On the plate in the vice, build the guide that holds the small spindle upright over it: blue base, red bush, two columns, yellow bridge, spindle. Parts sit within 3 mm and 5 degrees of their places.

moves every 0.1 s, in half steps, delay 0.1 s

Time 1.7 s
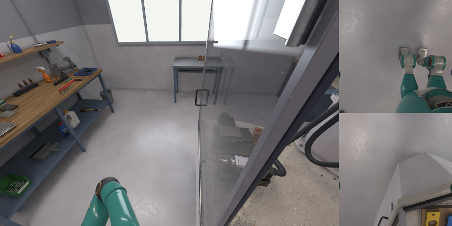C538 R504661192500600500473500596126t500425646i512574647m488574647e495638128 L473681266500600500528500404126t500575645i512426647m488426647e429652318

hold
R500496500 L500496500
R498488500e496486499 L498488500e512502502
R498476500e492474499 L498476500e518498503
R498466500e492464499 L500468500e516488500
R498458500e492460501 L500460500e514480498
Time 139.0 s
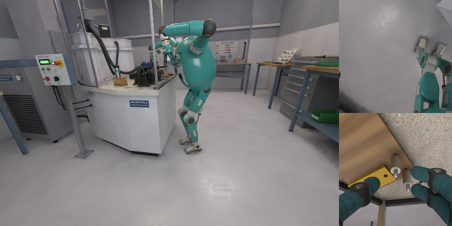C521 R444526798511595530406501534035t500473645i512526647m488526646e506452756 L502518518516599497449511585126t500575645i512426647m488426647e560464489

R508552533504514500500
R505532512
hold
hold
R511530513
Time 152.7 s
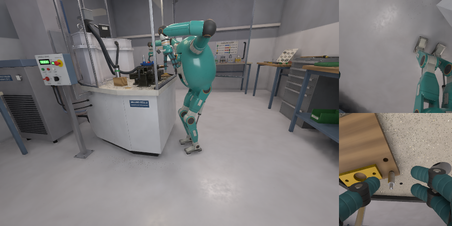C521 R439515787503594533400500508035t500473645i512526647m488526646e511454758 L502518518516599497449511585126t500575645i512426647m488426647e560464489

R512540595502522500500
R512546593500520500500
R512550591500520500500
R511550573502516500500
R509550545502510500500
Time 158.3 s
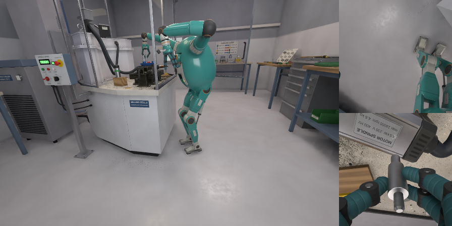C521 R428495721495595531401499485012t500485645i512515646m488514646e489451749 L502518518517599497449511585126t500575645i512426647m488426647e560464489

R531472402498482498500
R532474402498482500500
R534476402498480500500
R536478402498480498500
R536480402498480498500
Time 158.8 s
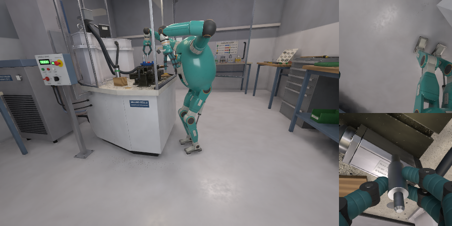C521 R437488694489595529405499468012t500485645i512515646m488514646e480446741 L502518518517599497449511585126t500575645i512426647m488426647e560464489

R538482402498480498500e465470450
R542484403496480498500e467468446
R544488403496480498500e468470442
R544494405498478498500e468472436
R544504409498478500500
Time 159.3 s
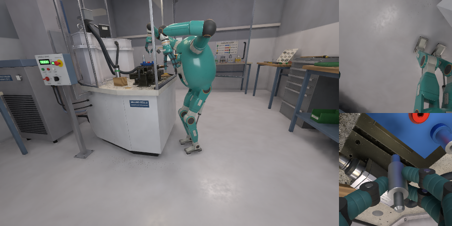C521 R446484669486596525412500452012t500485645i512515646m488514646e471438726 L502517518516599497449511585126t500575645i512426647m488426647e560464489

R542512415498480500500
R530526442498486498500
R516534471498492498500
R505524490
hold
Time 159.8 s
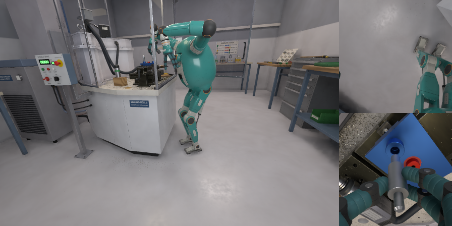C521 R455490651483596522421500439012t500485645i512515646m488514646e464436712 L502518518517599497449511585126t500575645i512426647m488426647e560464489

hold
hold
R500500502
R500506502498500502500
R502510502
R502510500498500502500
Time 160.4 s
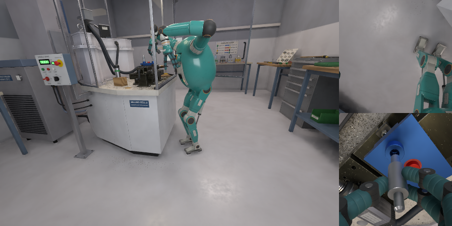C521 R455491651482596521421499439012t500485645i512515646m488514646e463436713 L502518518517599497449511585126t500575645i512426647m488426647e560464489

R502510500
R500510500498500500500
R500510500
R500510500
R500510500
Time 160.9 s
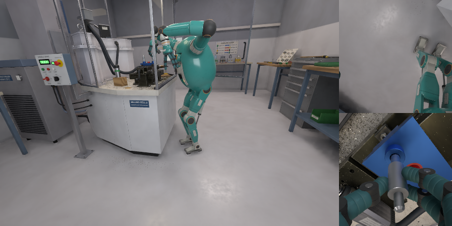C521 R456494651482596519421497439012t500485645i512515646m488514646e463438714 L502518518517599497449511585126t500575645i512426647m488426647e560464489

R500510500
R500510500
R500510500
R500510500
R500510500
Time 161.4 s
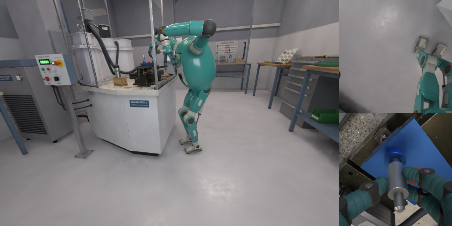C521 R456497651482596519421497439012t500485645i512515646m488514646e462439714 L502518518517599497449511585126t500575645i512426647m488426647e560464489

R500510500
R500510500
R500510498
R500510498
R500506500
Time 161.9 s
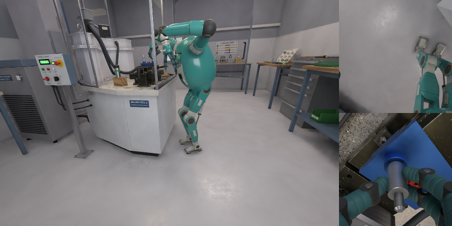C521 R456500651482596519421497439012t500485645i512515646m488514646e461440713 L502518518517599497449511585126t500575645i512426647m488426647e560464489

R500504500m500493498
hold
hold
R500500500
hold
hold
hold
R500500500
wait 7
Rt500510496i500489496m500494498
Rt500504499i500496499m500498500
Rt500499500i500501500m500501500
Rt500498500i500502500m500502500
Rt500497500i500503500m500503500
Rt500496500i500504500m500504500
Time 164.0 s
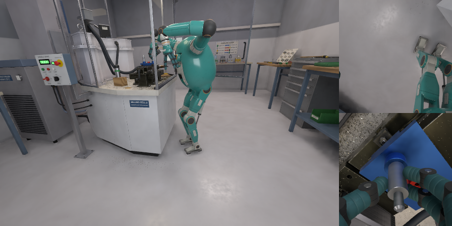C521 R456500651482596519421497439016t500483645i512517647m488516646e461440713 L502518518517599497449511585126t500575645i512426647m488426647e560464489

Rt500495500i500505500m500506500
hold
hold
hold
R500496500
R500472500
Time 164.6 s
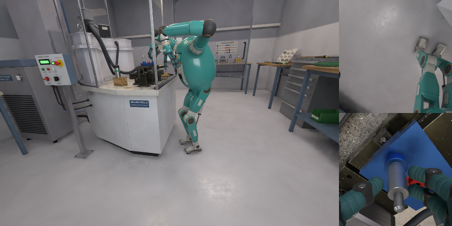C521 R456500651482596519421497439027t500478645i512522647m488522646e461440713 L502518518517599497449511585126t500575645i512426647m488426647e560464489

R500446500
R500430500
R500428500
R500452500
hold
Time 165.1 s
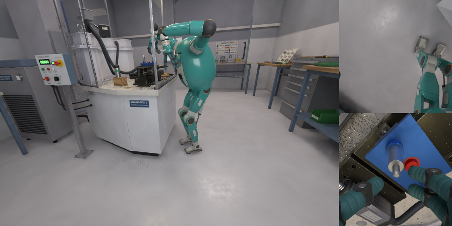C521 R456486651482596519421497439027t500478645i512522647m488522646e464436714 L502518518516599497449511585126t500575645i512426647m488426647e560464489

hold
hold
R500500500
hold
B500500504
B499499517
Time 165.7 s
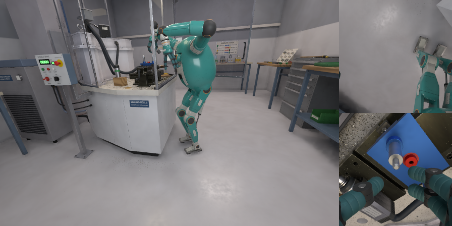C521 R456484651482596519421497439027t500478645i512522647m488522646e465435713 L502518518517599497448511585126t500575645i512426647m488426647e560464489

B497497535
B496495549
B496495552
B497496544
B498498528
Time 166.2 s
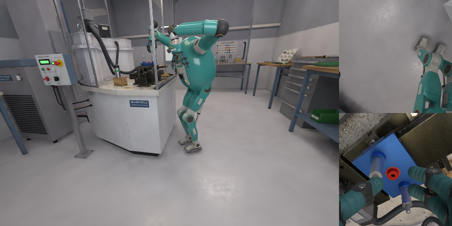C521 R455484638479596516431497428027t500478645i512522647m488522646e455435702 L520518514517599500436511576126t500575645i512426647m488426647e579464493

hold
hold
hold
hold
hold
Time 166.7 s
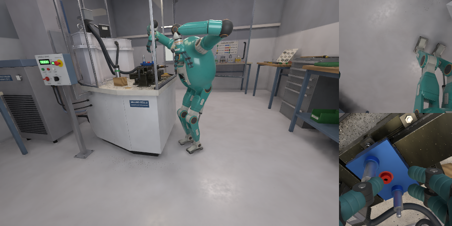C521 R455484635479596516433497425027t500478645i512522647m488522646e452435698 L524518513517599500434511574126t500575645i512426647m488426647e586464495

R486492527500506500500t500496501i500503500m500503501
R470486556498514498500t500488501i500511500m500511501
R467490582498522498500t500480500i500519499m500519500
R467500600498528498500t500481500i500518500m500519500
R473508606498532498500
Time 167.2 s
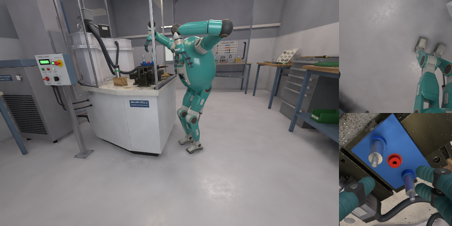C521 R449482649482597517425497434054t500463646i512535647m488534647e455438709 L524518513517599501434511574126t500575645i512426647m488426647e586464495

R479512609498534498500i500506500
R481514609498534498500
R483516609496534498500
R487518607496534498500
R489520610498536498500
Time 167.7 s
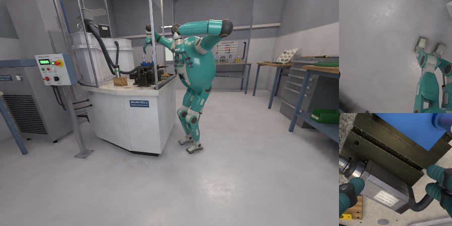C521 R444486679490598518408498462072t500455646i512544647m488544647e468447735 L524518513517599501434511574126t500575645i512426647m488426647e586464495

R489522608498536498500
R491522608496536500500
R493524608496536500500e571532545
R495524608498536500500
R495526606496536500500e570516529
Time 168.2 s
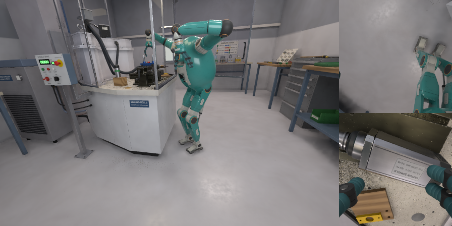C521 R442492709498599516400498495072t500455646i512544647m488544647e489456751 L524518513517599501434511574126t500575645i512426647m488426647e586464495

R497528606496536500500e575496519
R501528608498536500500e573484513
R503528608498536502500
R503528608496538502500
R503532608496536502500
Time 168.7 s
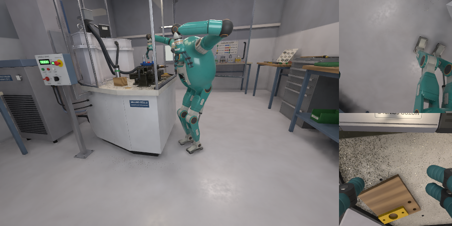C521 R442500738503599512405499530072t500455646i512544647m488544647e507456756 L524518513517599500434511574126t500575645i512426647m488426647e586464495

R505532607498536502500
R509532605498536502500e526506504
R513534605498536504500e520510503
R513534605498536504500e512508503
R517536605498536504500e504506502
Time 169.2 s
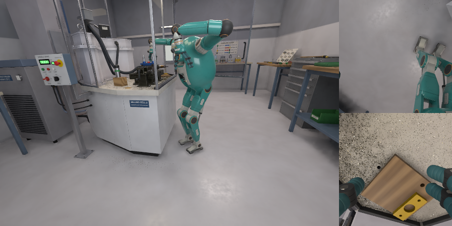C521 R445509767505600507421500561072t500455646i512544647m488544647e515457757 L524518513517599501434511574126t500575645i512426647m488426647e586464495

R519536603498536504500e500508502
R523538602498536504500e494510502
R526538600498534504500e488512503
R530540598500534504500e486514503
R534542594500532504500e482518503
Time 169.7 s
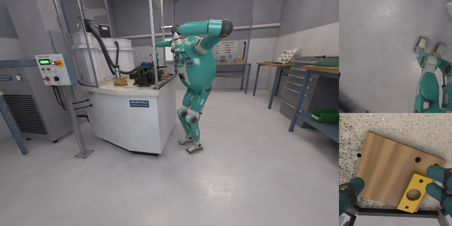C521 R451519795503600502445500584072t500455646i512544647m488544647e514459757 L524518513516599500434511574126t500575645i512426647m488426647e586464495

R542544591500532504500e480524503
R551546585500530504500
R561548578500528502500
R566548568502526502500
R557544546502518502500
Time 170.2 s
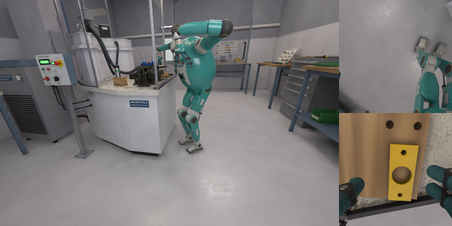C521 R465532818501600500472501596072t500455646i512544647m488544647e508467758 L524518513517599501434511574126t500575645i512426647m488426647e586464495

R542538525500512502500
R521524511
R506508504
hold
hold
R498538496506500500500
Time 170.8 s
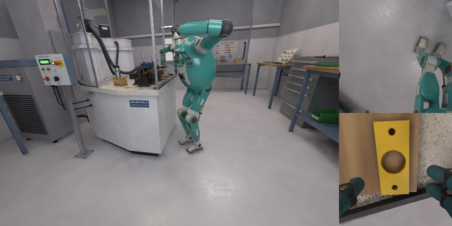C521 R473539823500600499479501598072t500455646i512544647m488544647e508473759 L524518513517599500434511574126t500575645i512426647m488426647e586464495

R498576494508502501500
R502578496
R498558500
R500544502e494536496
R500532502e498534496
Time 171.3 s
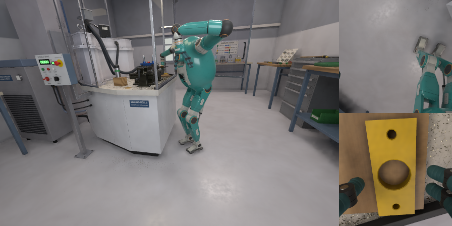C521 R472554822500600503480497598072t500455646i512544647m488544647e511479759 L524518513517599500434511574126t500575645i512426647m488426647e586464495

R502520500502500500500e504518498
hold
hold
hold
R500500502
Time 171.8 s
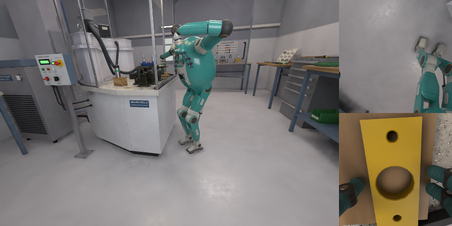C521 R472559822500600503480497598072t500455646i512544647m488544647e510484758 L524518513517599500434511574126t500575645i512426647m488426647e586464495

R500496502t500504500i500496500m500496500
Rt500512500i500488500m500489500
Rt500512500i500488500m500488500
Rt500507500i500494500m500494500
Rt500503499m500498499
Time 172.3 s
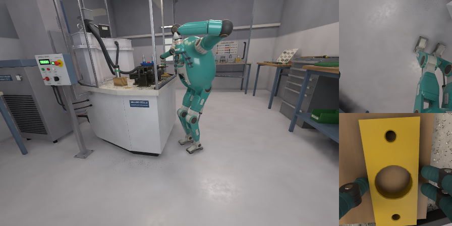C521 R472558822500600504479497598055t500463646i512535647m488536647e511483758 L524518513517599500434511574126t500575645i512426647m488426647e586464495

Rt500509498i500494499m500495499
Rt500516496i500489497m500489497
hold
Rt500518496i500485497m500485497
hold
Rt500518496
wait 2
R486484493500494500500
R471468486500486500500
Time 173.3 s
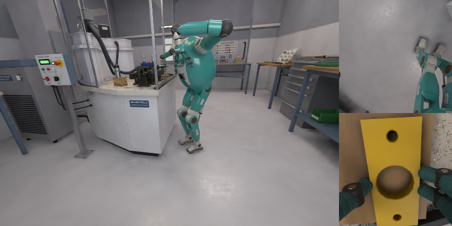C521 R472558823500600504479496598050t500465645i512533646m488533646e511483759 L524518513517599500434511574126t500575645i512426647m488426647e586464495

R452454473500476500500
R437446458500468500500
R434442444500462500500
R438442432498458498500
R447442424498458498500
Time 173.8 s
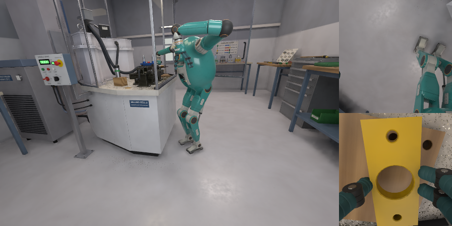C521 R459546814499600504456496590050t500465645i512533646m488533646e511475759 L524518513517599500434511574126t500575645i512426647m488426647e586464495

R453442419498458500500
R461446415500456500500
R464446409500456500500
R470448408498456500500
R472450406498456500500
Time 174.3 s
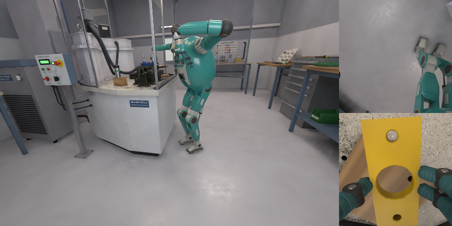C521 R445529789498600504421496562050t500465645i512533646m488533646e515467759 L524518513517599500434511574126t500575645i512426647m488426647e586464494

R476452406498456500500e502496500
R480452404498456500500e496500500
R484452403498456500500e492496499
R486454401498456498500e486494499
R486454401498456500500e482494499
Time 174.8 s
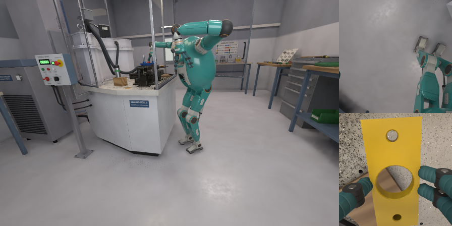C521 R440517765497600502404497528050t500465645i512533646m488533646e516465759 L524518513517599500434511574126t500575645i512426647m488426647e586464494

R488456401500458500500e476494496
R493456399500458500500e470492496
R495458397498456498500e464492496
R495458397498456498500e458490493
R497462396498456500500
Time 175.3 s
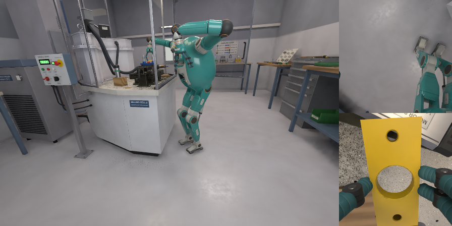C521 R437504735497600501402497483050t500465645i512533646m488533646e509463758 L524518513517599500434511574126t500575645i512426647m488426647e586464495

R499460396498456500500
R501460396500458500500
R501464396500458500500
R503466396498458498500
R505464396498456498500
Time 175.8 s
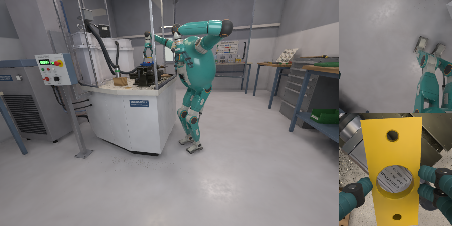C521 R437495710497600500414497448050t500465645i512533646m488533646e495459754 L524518513517599500434511574126t500575645i512426647m488426647e586464495

R505466396500458500500
R507468394500456500500
R509470394498458500500
R509472394498458500500
R511476394498458500500e440464436
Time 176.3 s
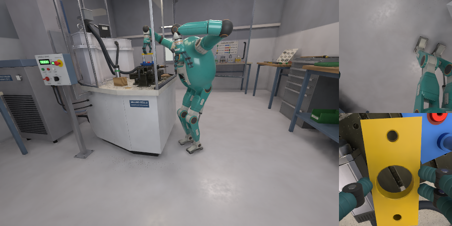C521 R439486678498600498446497416050t500465645i512533646m488533646e476451742 L524518513517599500434511574126t500575645i512426647m488426647e586464494

R513482395500458500500e446460432
R515488401500460500500
R513508431498470498500
R508526462498482498500
R505520486
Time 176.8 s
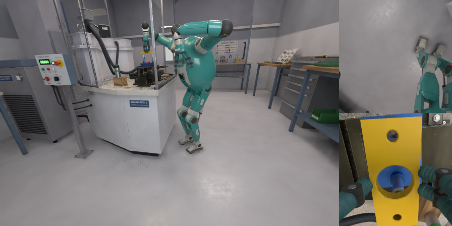C521 R442484654499600498477498403050t500465645i512533646m488533646e462443725 L524518513517599501434511574126t500575645i512426647m488426647e586464494

R502506498
hold
hold
hold
R500502504
R500506506498500502500
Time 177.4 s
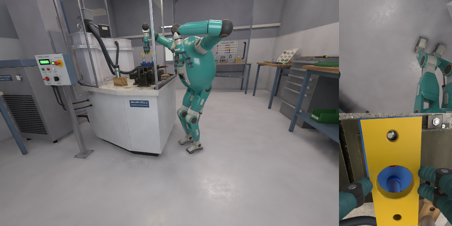C521 R443486653499600497478497402050t500465645i512533646m488533646e461443724 L524518513517599500434511574126t500575645i512426647m488426647e586464495

R500508504
R500508500
R500510500
R500510500
R500510500
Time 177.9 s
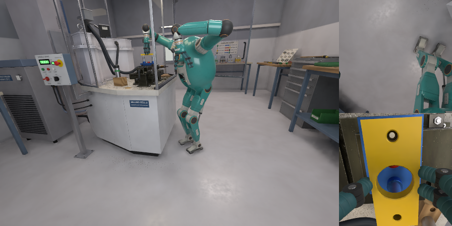C521 R442489653499600496479496402050t500465645i512533646m488533646e462444726 L524518513517599500434511574126t500575645i512426647m488426647e586464495

R500510500
R500508500
R500508500
R500510500
R500510500
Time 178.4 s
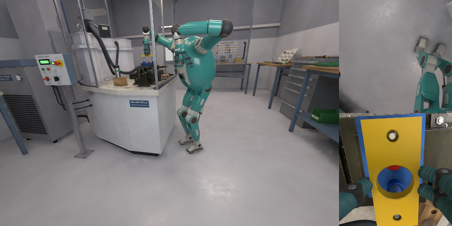C521 R442491653499600496478496402050t500465645i512533646m488533646e461445726 L524518513517599500434511574126t500575645i512426647m488426647e586464495

hold
hold
R500498500
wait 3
R500500500t500511498i500491499m500492499
Rt500502500i500498500m500499500
Rt500499500i500501500m500501500
Rt500498500i500502500m500502500
Rt500497500i500504500m500503500
